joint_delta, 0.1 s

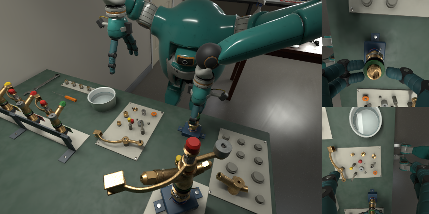R joints 147 73 -99 113 -56 87 64, 418 -163 248, -1 0 -100, -100 -1 1, 126, tips 0 -75 146, 12 74 147, -12 74 147. L joints 135 64 -109 115 -71 67 71, 447 137 100, 1 0 -100, 100 0 1, 34, tips 0 26 129, 12 -25 130, -12 -25 130. Torso joints 412. Base. Camera 881 174 537, -67 -27 -69, -39 92 2

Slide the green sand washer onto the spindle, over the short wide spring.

R500499500500500500501500 L497536497503498511469506t500503501i500498500m500497500
